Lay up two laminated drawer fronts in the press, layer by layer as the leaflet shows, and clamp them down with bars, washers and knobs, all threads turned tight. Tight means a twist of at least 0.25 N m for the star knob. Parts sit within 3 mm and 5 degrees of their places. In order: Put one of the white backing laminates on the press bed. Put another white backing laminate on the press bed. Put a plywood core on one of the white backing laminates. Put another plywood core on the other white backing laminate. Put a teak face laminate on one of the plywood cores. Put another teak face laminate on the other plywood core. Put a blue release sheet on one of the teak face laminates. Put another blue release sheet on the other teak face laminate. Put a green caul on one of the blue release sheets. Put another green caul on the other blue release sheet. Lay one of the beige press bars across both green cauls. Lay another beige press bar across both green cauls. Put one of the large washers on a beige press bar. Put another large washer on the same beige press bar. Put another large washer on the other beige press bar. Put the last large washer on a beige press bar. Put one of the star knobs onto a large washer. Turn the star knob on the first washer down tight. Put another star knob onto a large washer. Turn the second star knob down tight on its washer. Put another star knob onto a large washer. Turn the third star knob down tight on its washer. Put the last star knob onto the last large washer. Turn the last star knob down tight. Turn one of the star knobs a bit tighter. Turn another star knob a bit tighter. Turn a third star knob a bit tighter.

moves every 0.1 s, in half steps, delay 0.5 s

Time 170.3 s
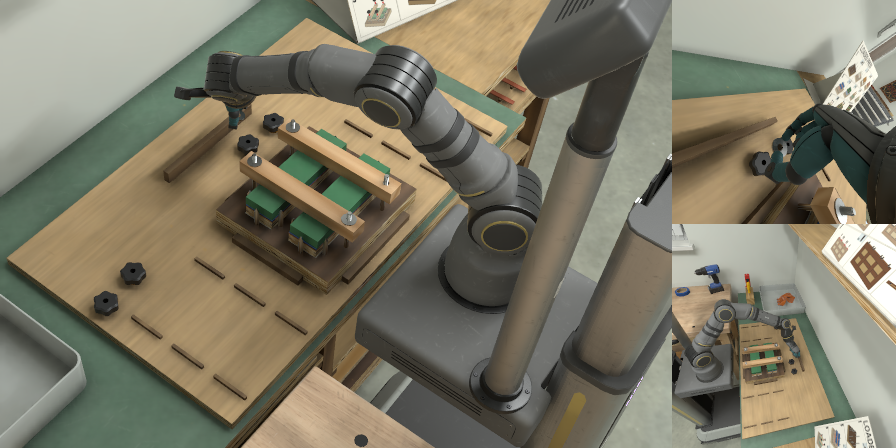C552 R476806548499600500511500599011t514521591i515553592m505537556e533722482

R539466476500450500500
R540468478500450500500
R540472478500450500500
R540478478500450500500
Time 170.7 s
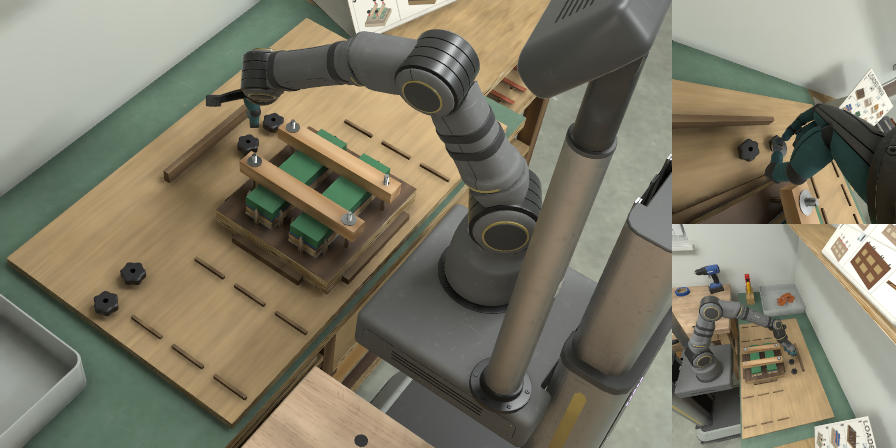C552 R481801544499600500487500599011t514521591i515553592m505537556e546714481

R539486476500452500500
R539492476500452500500
R539496476499450498500
R538498477499450498500
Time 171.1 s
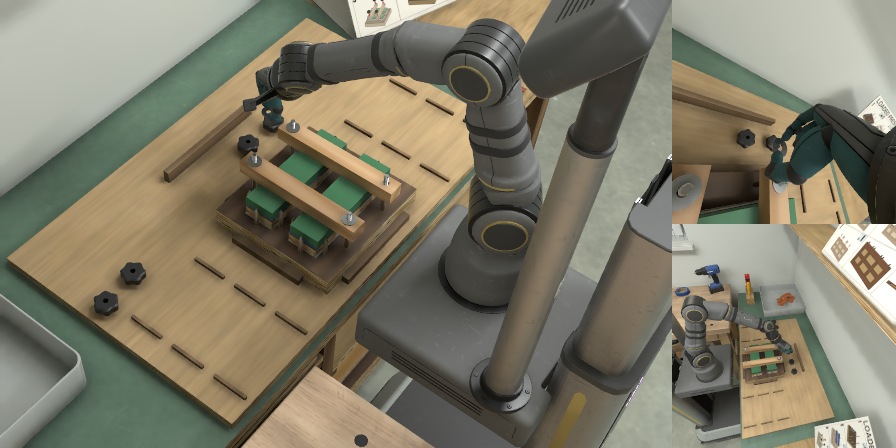C552 R489795539499600500456499590011t514521591i515553592m505537556e560710480

R538500477500450500500
R538500477500450500500t499500500i501497499m500500501
R539500476500450500500
R539500476499448498500
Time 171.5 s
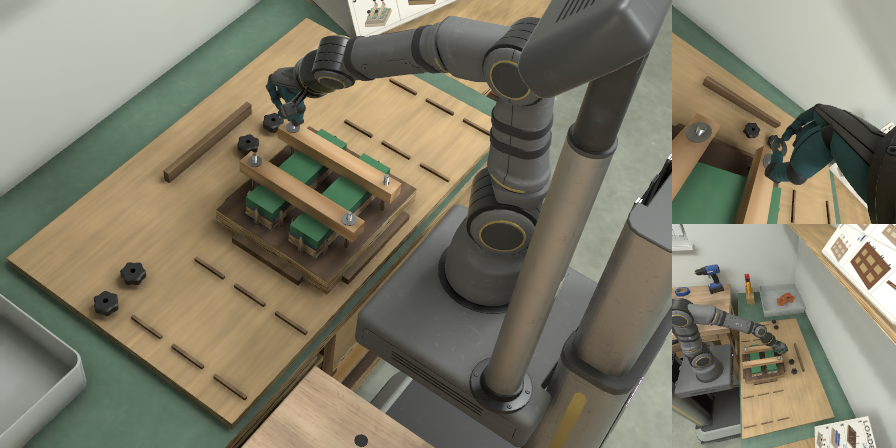C552 R494793536499600500436499577011t514521590i515552591m505537556e571708478

R539500476499448498500e581522540
R538500477500448500500t500502499i500497499e580526543
R538502477500450500500e577532542
R538502477500450500500
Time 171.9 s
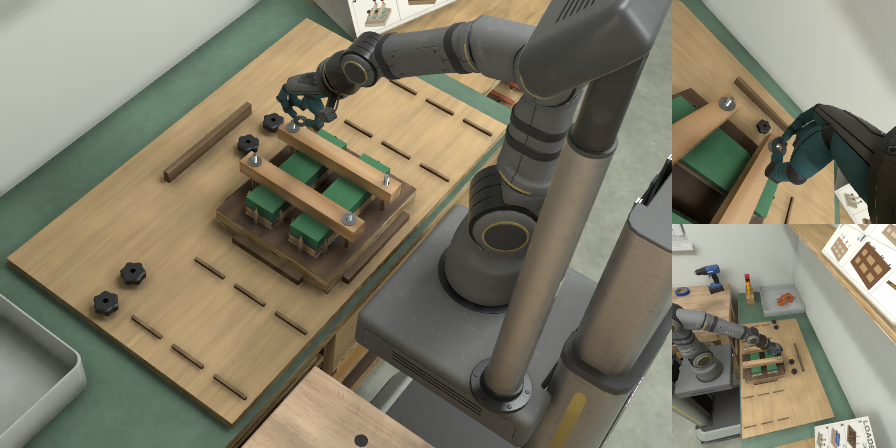C552 R501793532499600500417499556011t514521591i515552591m505537557e581709480

R539502476500450500500t501502500i500501500
R539500476500450500500i500501500
R539500476500450500500t500504500i499503501m500500505
R538500477499450498500t500501500i500501501
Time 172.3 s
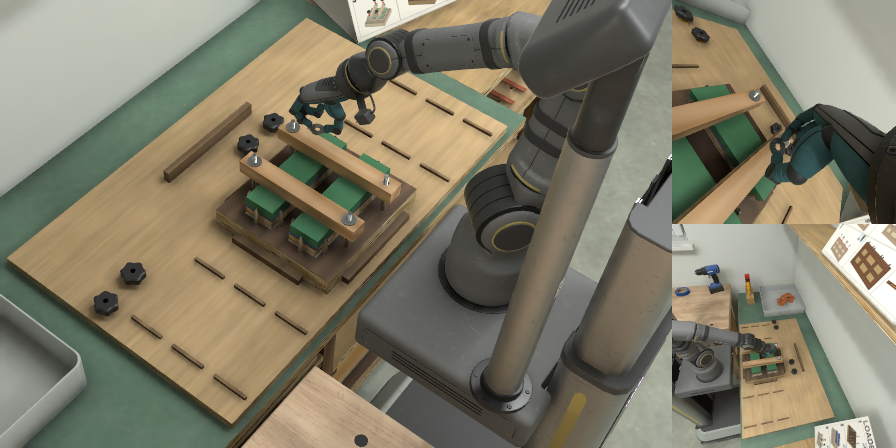C552 R507793528499600500405499530010t514521590i515550591m505537557e594713486

R538500477499450498500t500501500i500499500m500500502
R538500477499450498500i500501500m500500502
R538500477500450500500t500502499i500499499m500500499
R537500475500450500500t500502500i500502500m500500501
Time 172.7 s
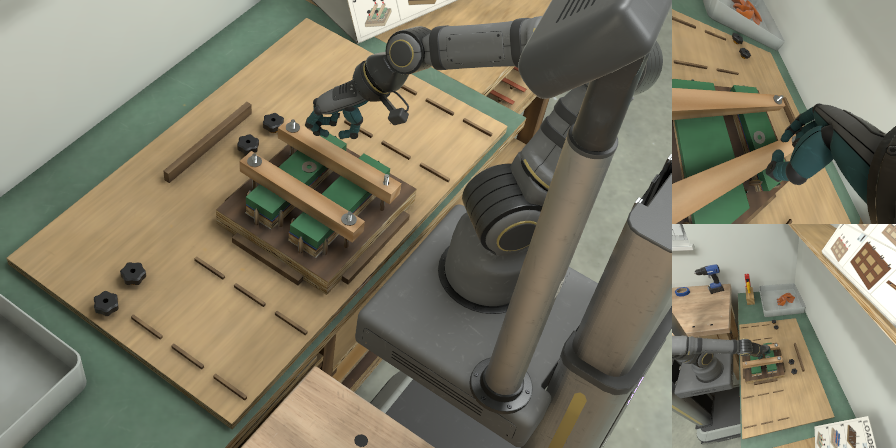C552 R514793524499600500400499502007t515523590i515550591m505537557e605719491

R532500479500456500500
R521500487
R511500495499486498500
hold
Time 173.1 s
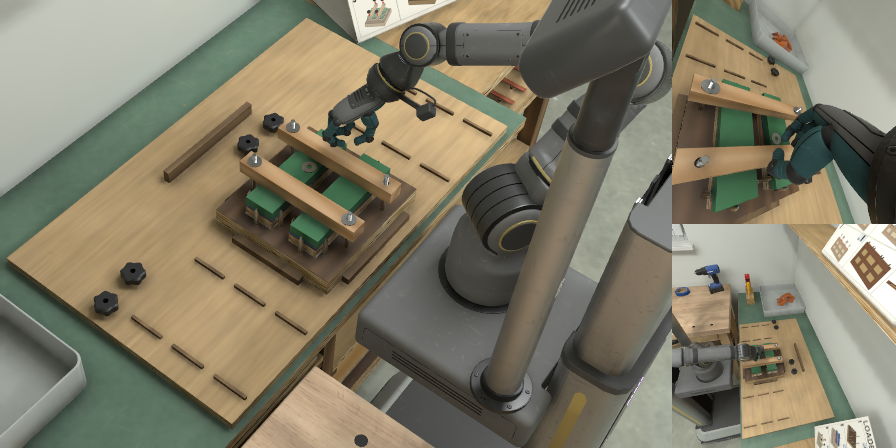C552 R521793519499600500405499470006t515525590i515551591m505536562e612725495

hold
hold
R487498515500514500500t500496500i499504500
R477498530500530500500t499490500i498509500
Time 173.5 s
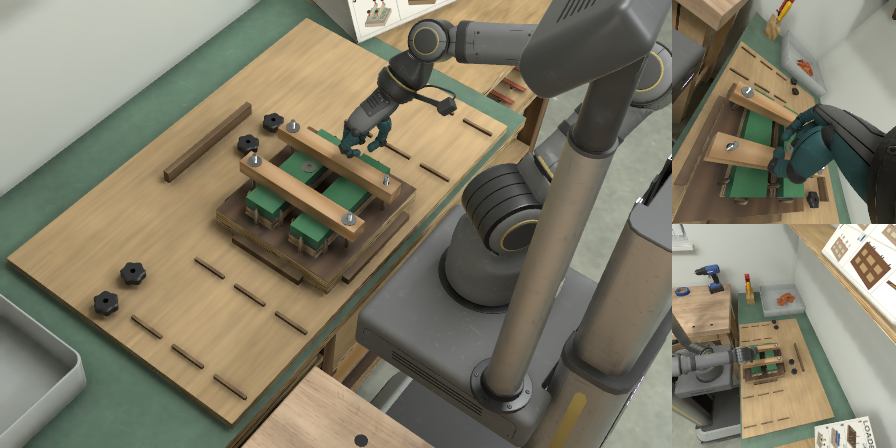C552 R525793516498600500412499453005t515526590i515552591m505536562e615729497

R469498540500542500500t499490501i498510500
R466500544500548500500
R463500543500548500500t500497500
R462500544500548500500t500499500
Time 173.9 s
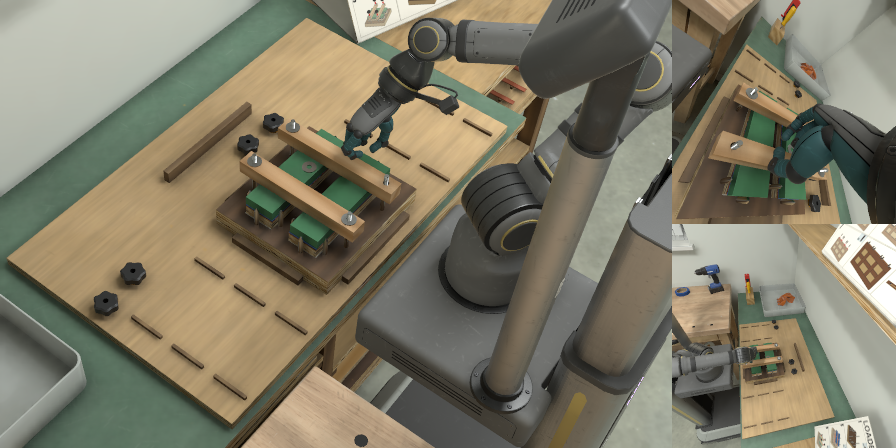C552 R525793516499600500412499453006t515526590i515553591m505536562e615729498

R461500542501548502500
R462500541501548502500
R462500539503548501500
R461500538500548500500
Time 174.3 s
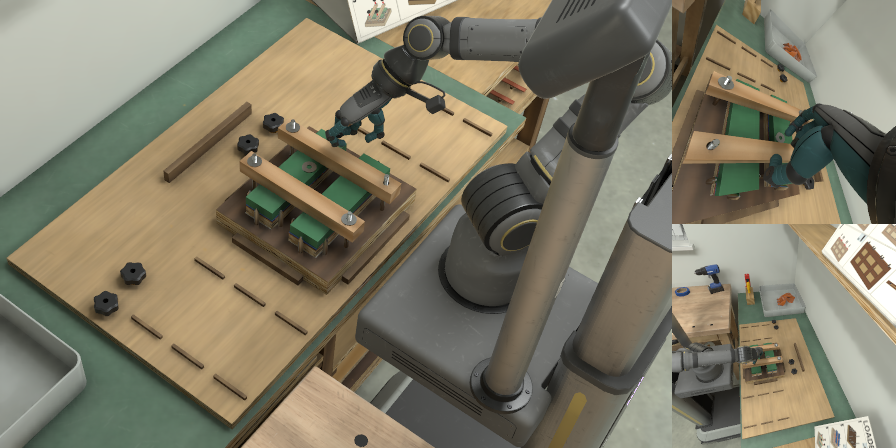C552 R520793523500600500403499476020t514517591i514563591m505536562e610724496

R459500539500548500500
R458500537500548500500
R458500537500548500500
R457500535503548501500
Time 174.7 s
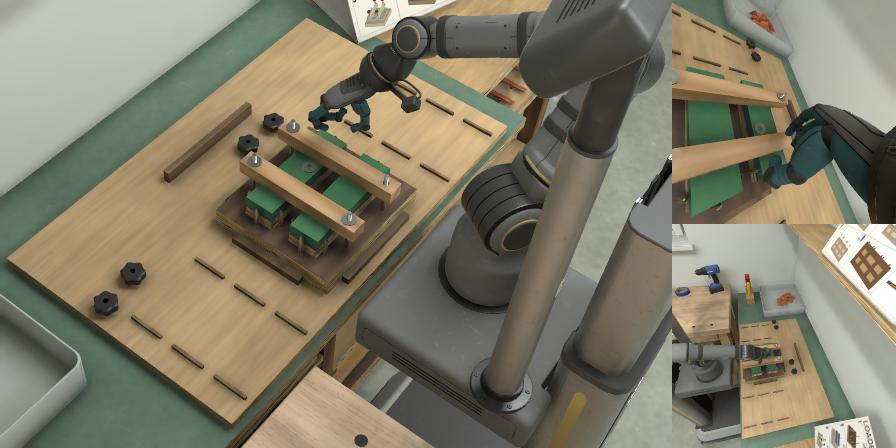C552 R514793530499600500400499503021t514516591i513563591m505536562e602718493

R458500532503550501500
R458500532502550499500
R457500530500548500500
R455502531500548500500
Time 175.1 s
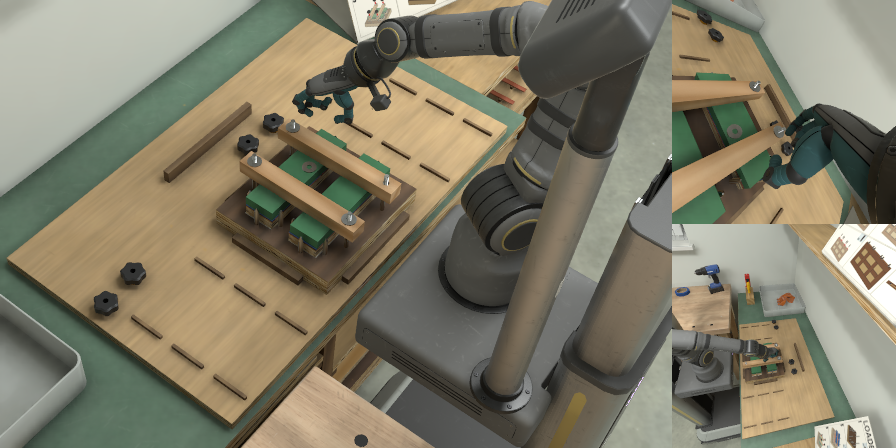C552 R506793536500600500406500533021t514516591i513563591m505536562e590712489

R454504530501548502500
R454504530501548502500
R454506528501548502500
R451508527500548500500
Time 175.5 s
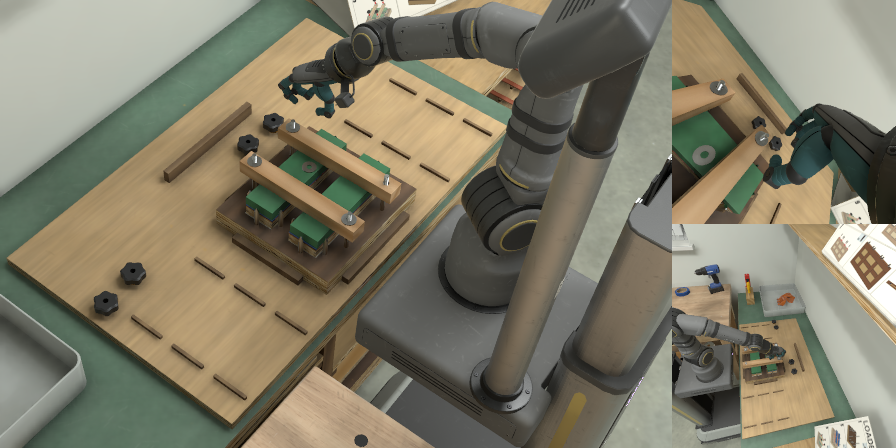C552 R499793541500600500419500558021t514516591i513563591m505536562e575709483

R447518529500548500500e385536459
R439528531500546500500e377550464
R421546535500536500500
R405560539500522500500
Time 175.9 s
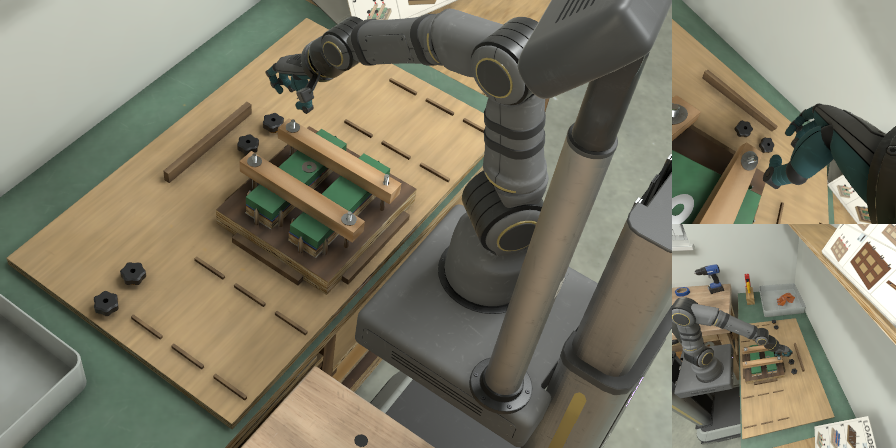C552 R493794545500600500435500576021t514516591i513563591m505536562e561709478

R392572539
R386576537501504502500
R383576530
R385574524
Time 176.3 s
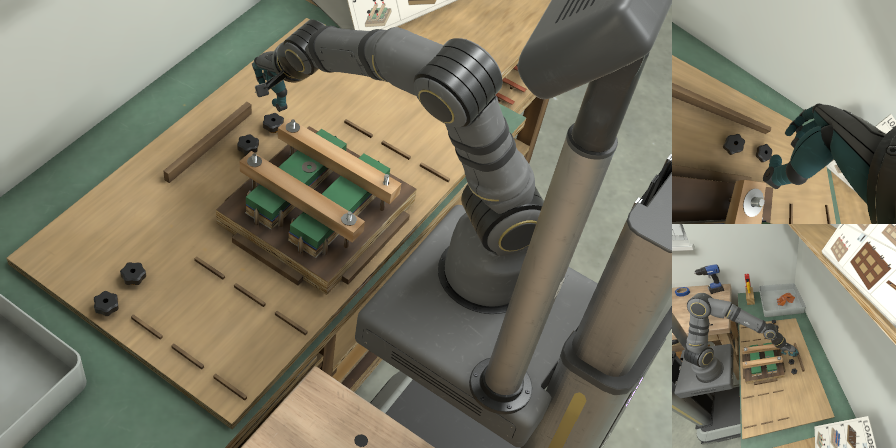C552 R483797550500600500456500590021t514516591i513563591m505536562e541716473

R401570516
R423562512
R450544507
R471524505
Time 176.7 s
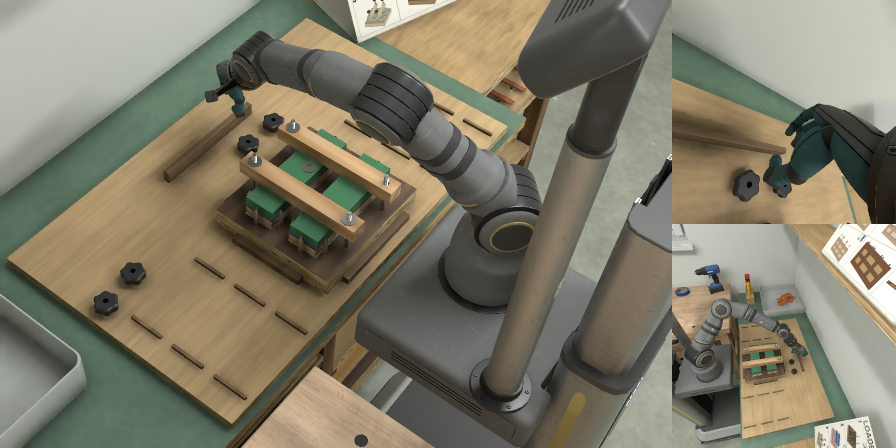C552 R465809556501600500461500592021t514516591i513563591m505536562e524731478

hold
R496502502
hold
hold
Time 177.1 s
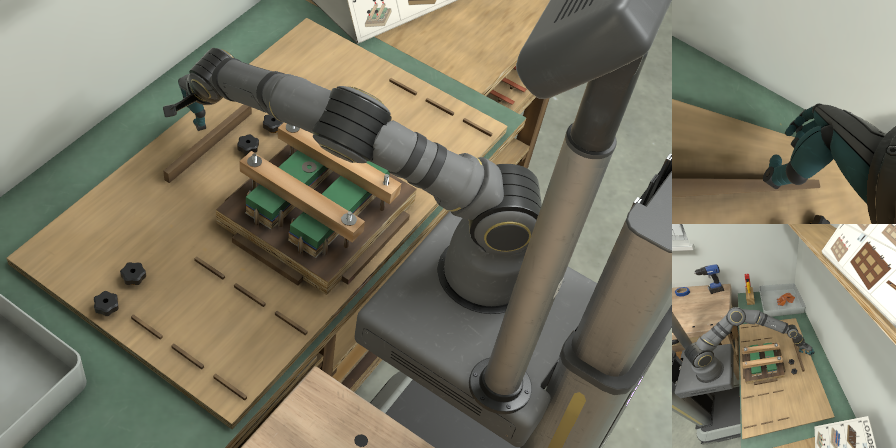C552 R451820558501600500461500592021t514516591i513563591m505536562e515745483

hold
hold
R518476491498490496500
R537456479497480495500
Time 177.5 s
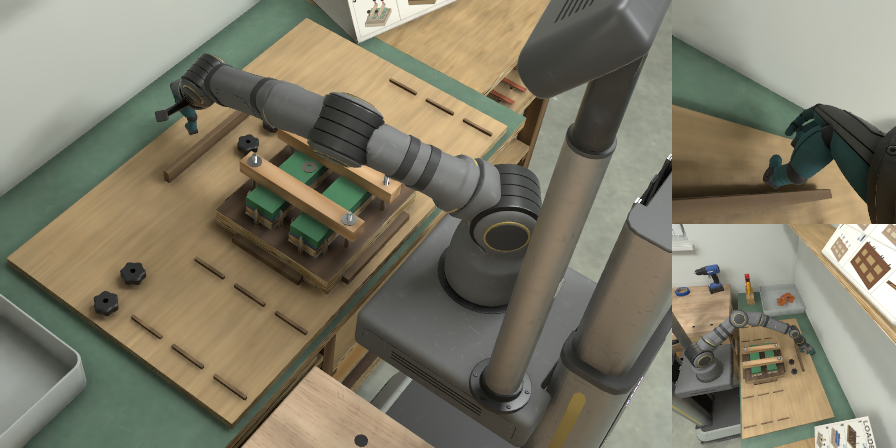C552 R449821558500600500461500592021t514516591i513563591m505536562e514747484

R562442462496468491500
R578444450496460488500
R589448442497454486500
R592448438496450484500
R594450437498450483500
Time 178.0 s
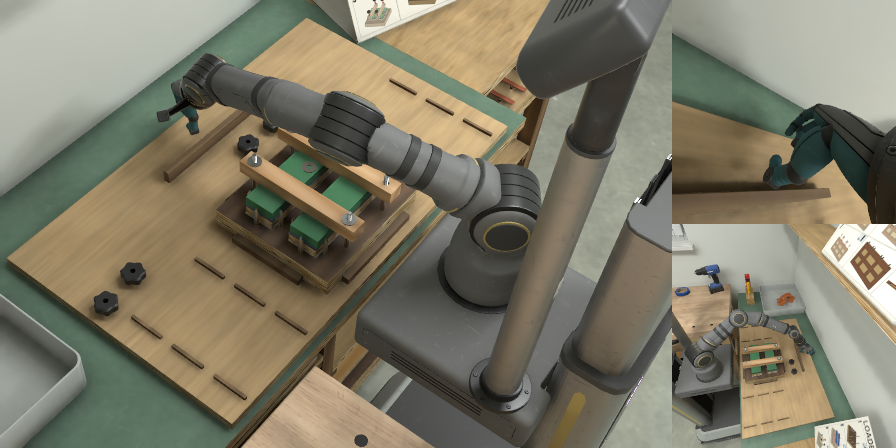C552 R451819557501600500457501590021t514516591i513563591m505536562e516743483

R595450439498450483500
R598452437499452485500
R602456435499454485500
R609464432501466488500
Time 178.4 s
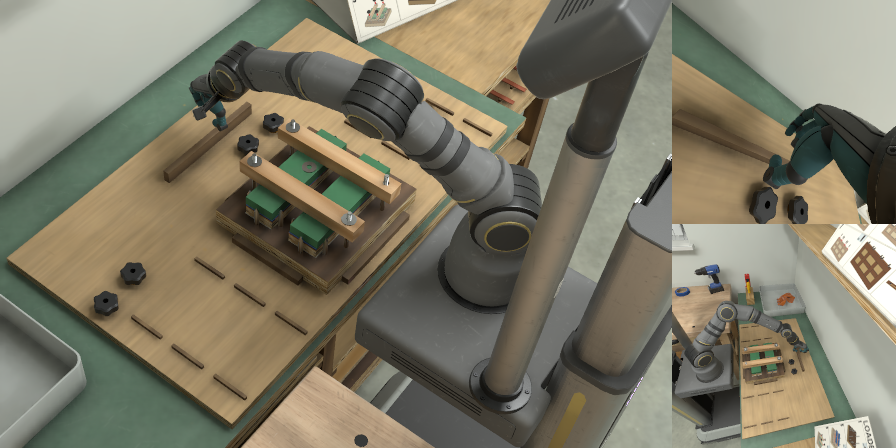C552 R464810548508600500437505578021t514516591i513563591m505536562e529726481

R615474427500478491500
R620482422
R619490425
R599504439
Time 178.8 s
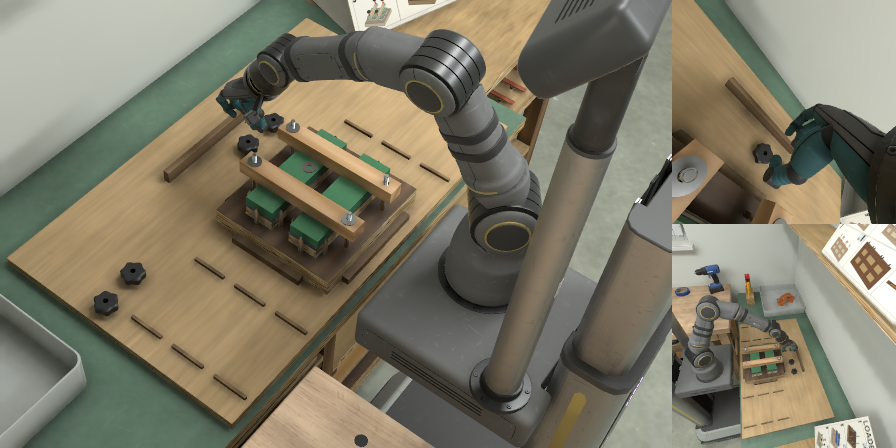C552 R480802538516599503419511558021t514516591i513563591m505536562e548714480

R572518457499500498500
R541520475
R521516487
R509508496
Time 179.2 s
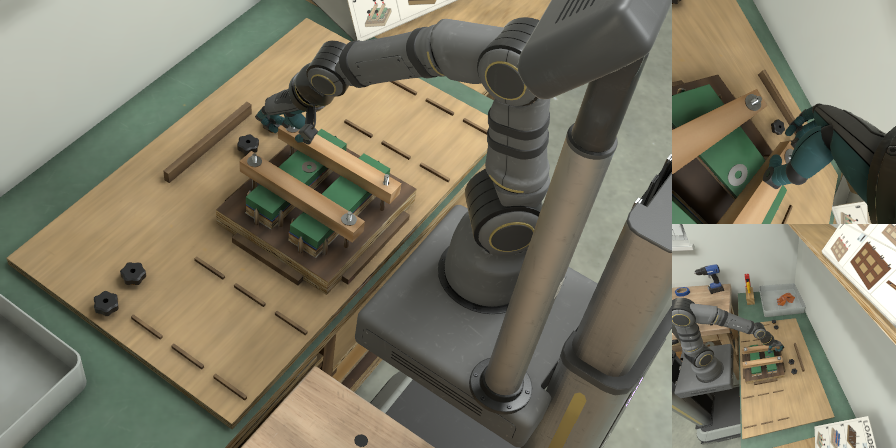C552 R499798526518598505414513549021t514516591i513563591m505536562e573708479

hold
hold
hold
R499512503
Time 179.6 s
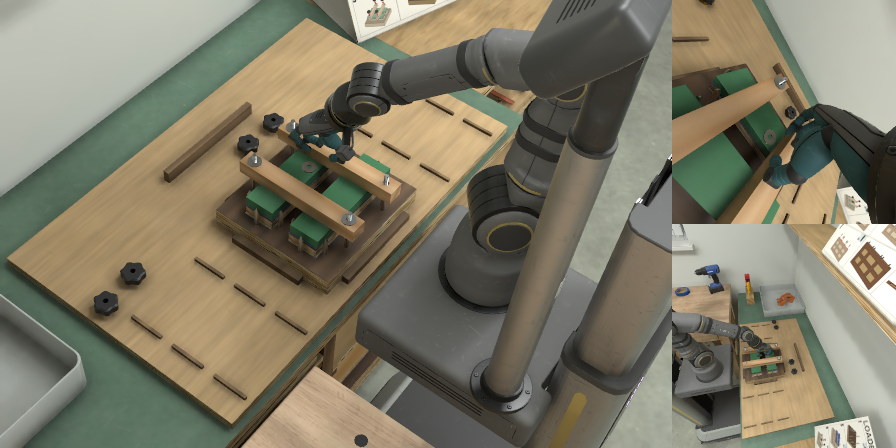C552 R509801520519598505414514549021t514516591i513563591m505536562e584709479

R498524501
R498532501
R500534500
R498530501
R498526501
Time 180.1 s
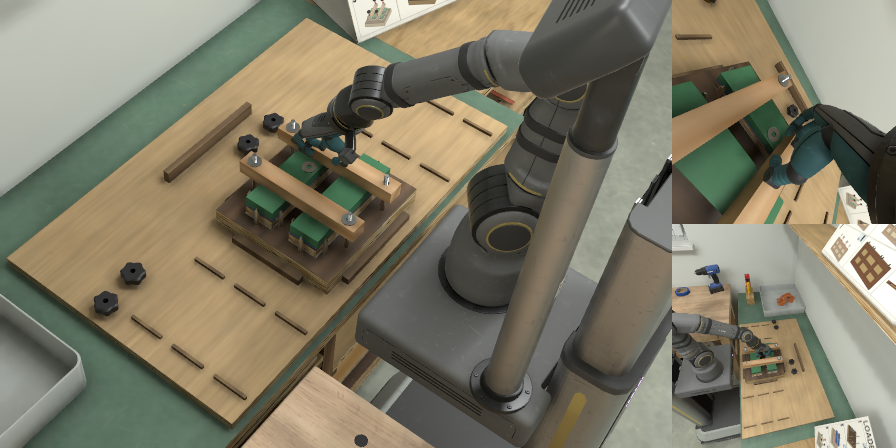C552 R509802520519598505414514549021t514516591i513563591m505536562e584709479

R491518500
R484510499
R479504499
R477500498i500501501
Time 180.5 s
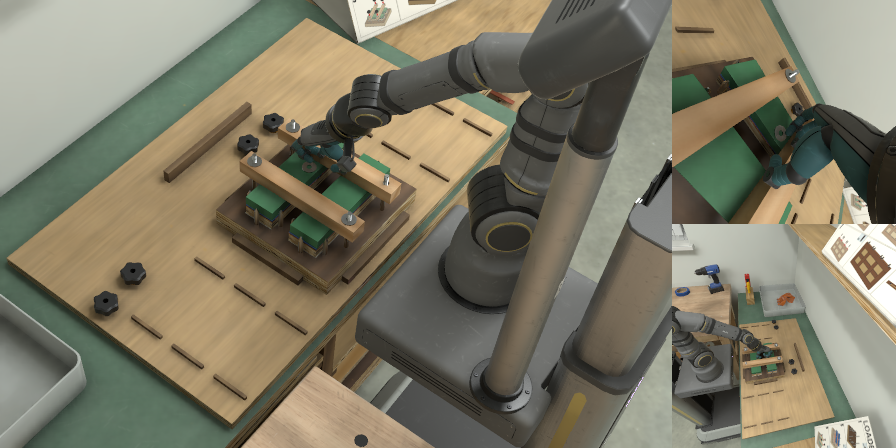C552 R509807520519598505414514549021t514516591i513563591m505536562e579709479

R484494499
R489486501498498501500i500502502
R495478503496492511500
R495472507494486523500
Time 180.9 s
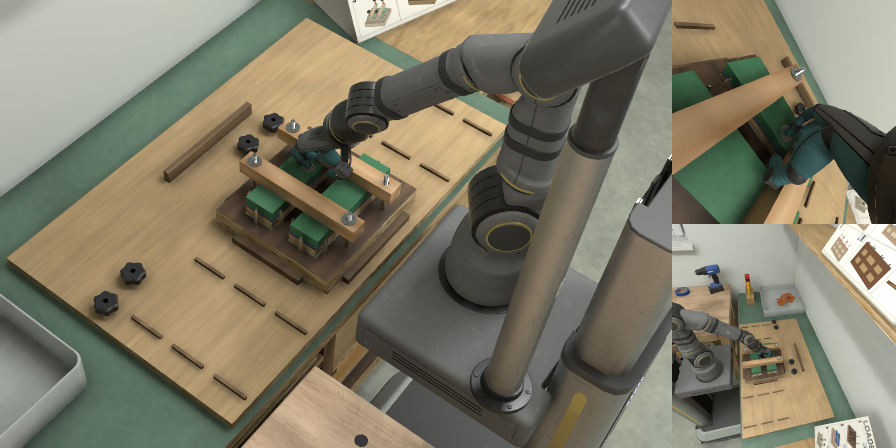C552 R507809519519598505414514549020t514516591i514561590m505536562e575708479

R484472513492482529500
R476474519489482528500i500499499
R473482518492486520500
R482492513
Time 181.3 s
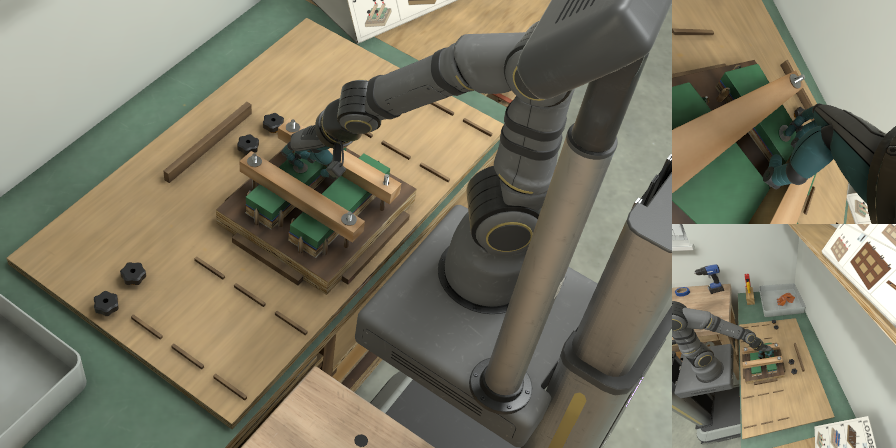C552 R505807519518598505413513548021t514516591i514563592m505536562e575708479

R490498507498496505500
hold
hold
hold
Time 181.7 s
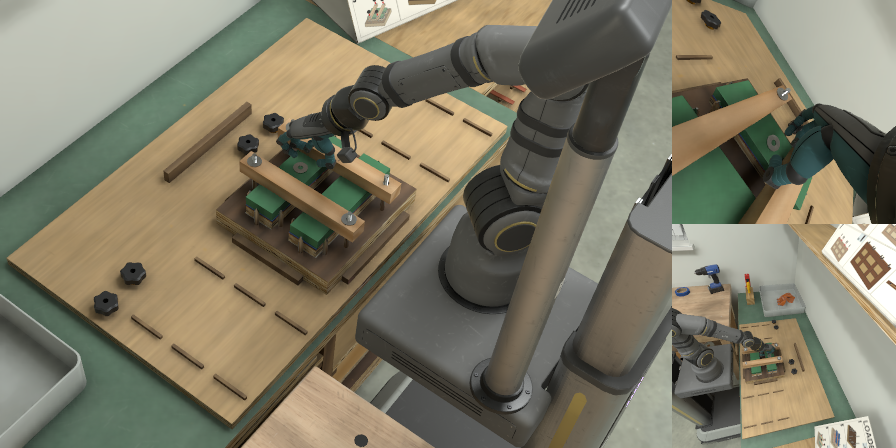C552 R501803521502600501408502539021t514516591i514563591m505536562e582710484

hold
R499498503
R496498504 B498500500
R493498508 B495500500
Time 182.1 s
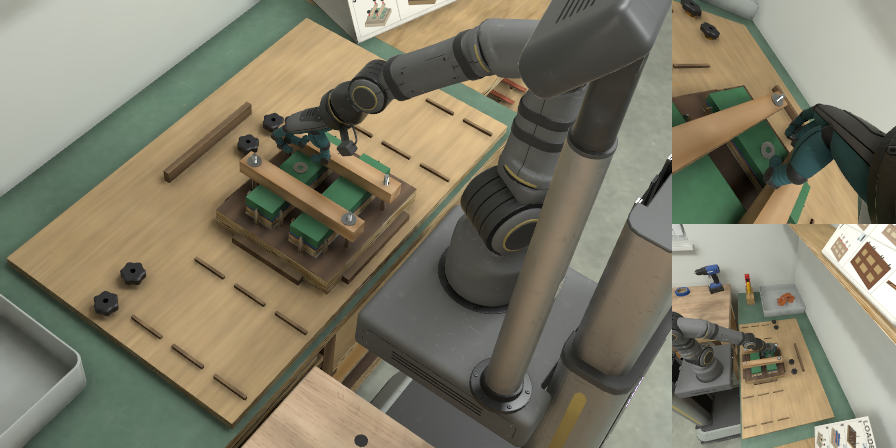C552 R500803522500600500407500538021t514516591i514562591m505536562e582710486

R487500511 B492500500
R482500513 B490500500
R478500518 B488501500
R475500522 B487501500
R471498523 B485500500
R471500526 B484500500
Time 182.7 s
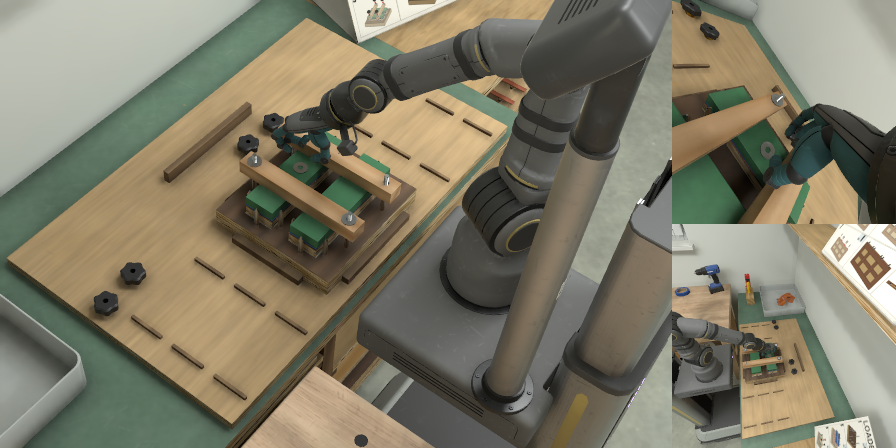C552 R501803522500600500407500538021t514516591i514562591m505536562e583710486

R471498526 B484500500
R468500525 B484501499
R468500525 B485501499
R471500523 B485501500
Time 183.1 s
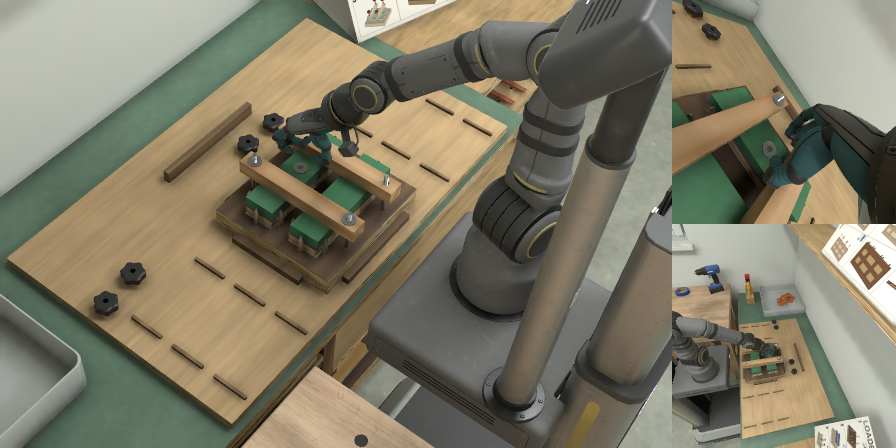C552 R501803521500600500407500538021t514516591i514562591m505536562e582710485

R473500522 B487500500
R477500521 B488500500
R479500517 B490500500
R484500513 B493500500
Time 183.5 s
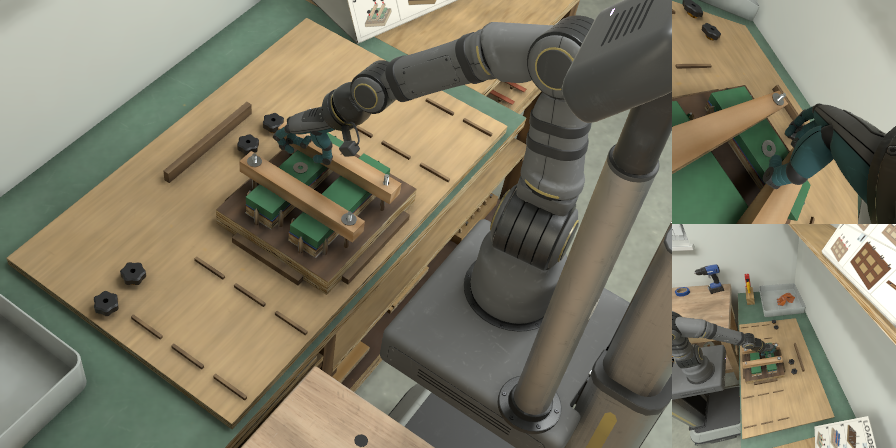C552 R501802521500600500407500538021t514516591i514562591m505536562e583711484

R489500510 B496500500
hold
hold
hold
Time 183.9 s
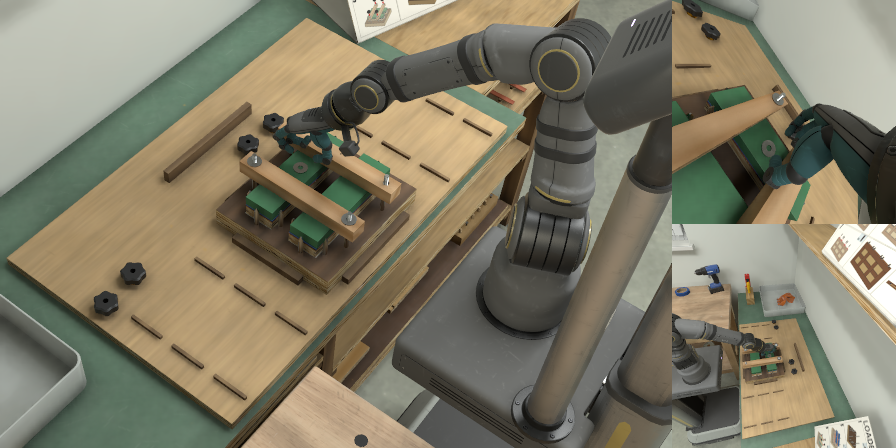C552 R501803522500600500407500538021t514516591i514562591m505536562e584712485

hold
R500498500500510500500
R500494500500520500500
R497492499500530500500
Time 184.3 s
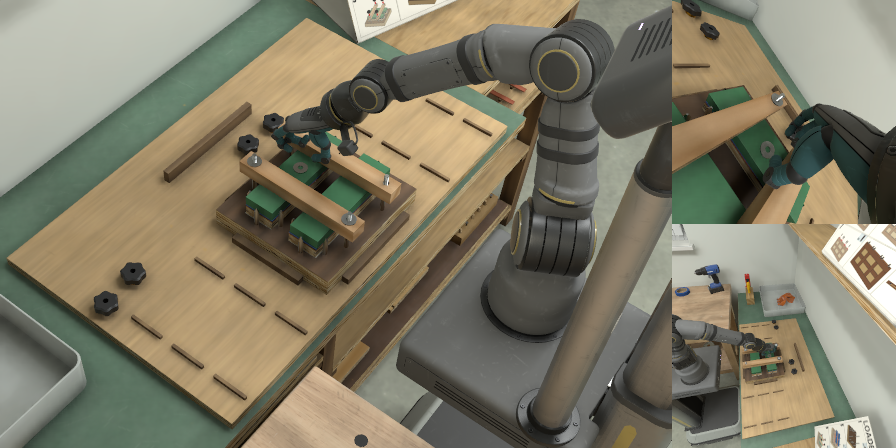C552 R500803522500600500407500538021t514516591i514562591m505536562e584713485

R497492499500532500500
R497498499500530500500
R497504499501524502500
R500506500501518502500
R500504500
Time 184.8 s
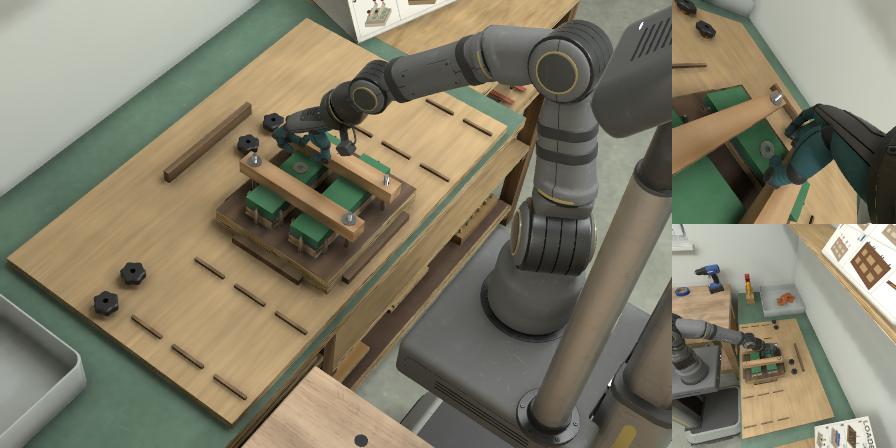C552 R500802522500600500411500546021t514516591i514562591m505536562e582711481

Re501500502
hold
hold
hold
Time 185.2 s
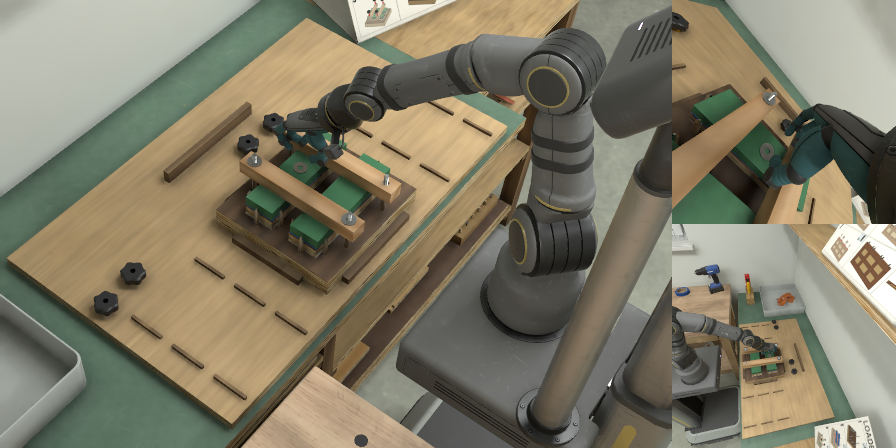C552 R500802522500600500418500558021t514516591i514562591m505536562e578711476

hold
R501518502
R501536502501500497500
R500546500
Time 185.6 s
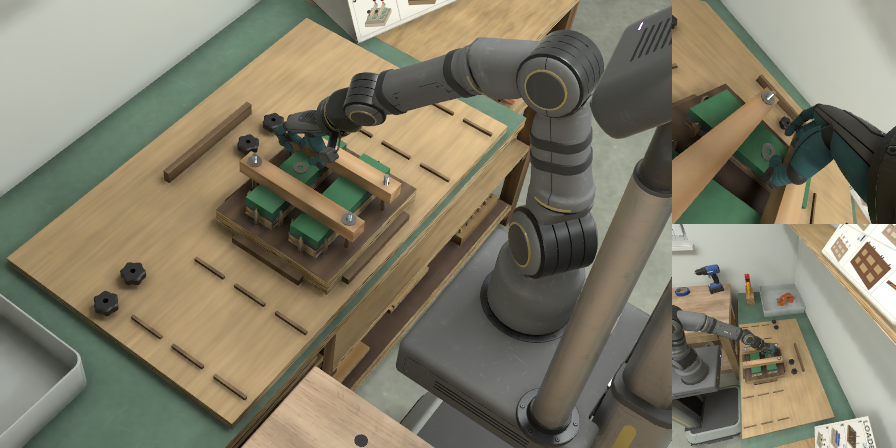C552 R500803522499600500420499560021t514516591i514562591m505536562e579711477

R500538500
R500524500
hold
hold
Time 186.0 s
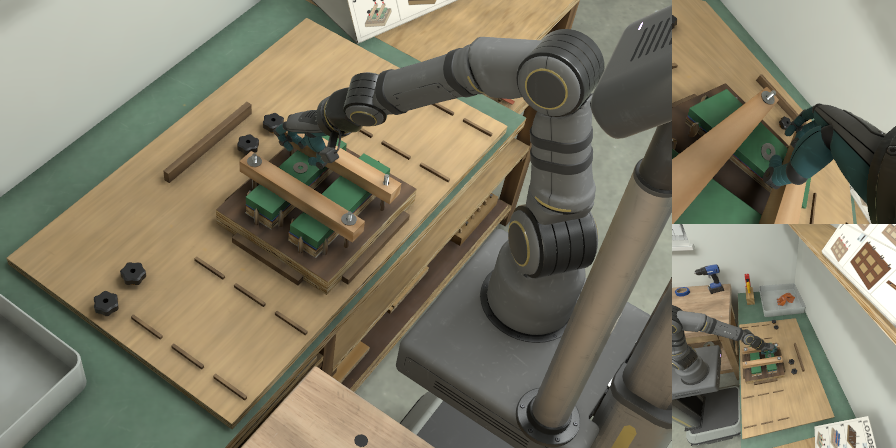C552 R500804522499600500420500560021t514516591i514562591m505536562e578711478

Ri500501501
hold
hold
Rt500506500i500495501
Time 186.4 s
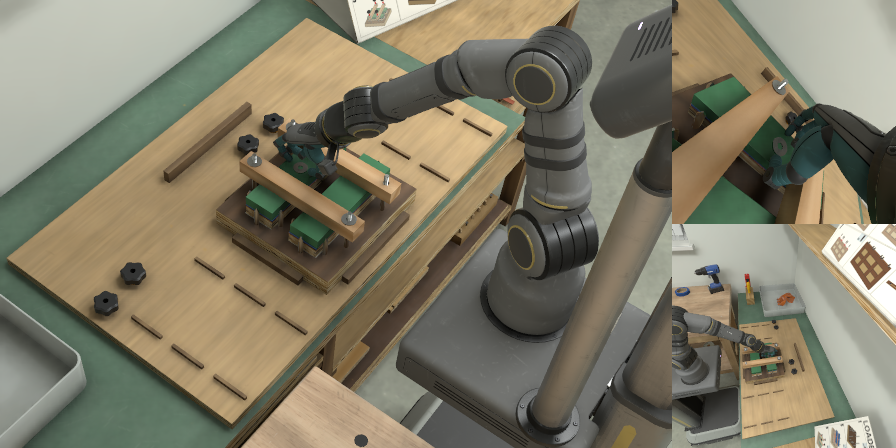C552 R500810522501600501420500560021t514516591i514562591m505536562e575712480

Rt501511500i501490501
Rt500502500i500498500
Rt500503499i500498499m500500498
Rt500501499i500499499m500500497
R501502502
